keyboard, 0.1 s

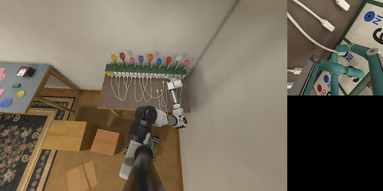R 335 1100 698, 4 77 64, 4 -64 77, 35, tips 0 54 154, 8 3 198, -9 3 198. Base. Head -72 66. Camera 1991, 0 91 40, 100 0 0

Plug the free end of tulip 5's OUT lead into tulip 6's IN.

> x14
